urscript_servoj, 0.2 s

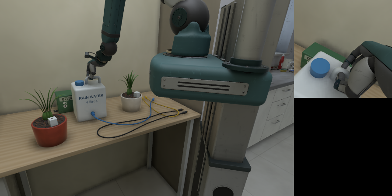R joints 32 44 120 -32 24, 543 -273 218, 32 9 -94, 62 -78 13, 2, tips 17 34 107, 18 58 110, 7 44 64. Torso joints 827. Base. Camera 88 574 466, 14 -92 -35, -99 -17 4
servoj([0.5636, 0.7740, 2.0884, -0.5503, 0.4234])
rq_move(248)
set_thumb([0.017, 0.034, 0.107])
set_index([0.018, 0.058, 0.110])
set_middle([0.007, 0.044, 0.064])
set_torso([0.827])
set_base([0.000, 0.000, 0.0000])

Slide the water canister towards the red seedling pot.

servoj([0.5386, 0.7237, 2.1984, -0.5607, 0.4451])
rq_move(255)
set_thumb([0.019, 0.050, 0.096])
set_index([0.023, 0.035, 0.093])
set_middle([0.007, 0.045, 0.063])
set_base([0.000, 0.000, 0.0002])
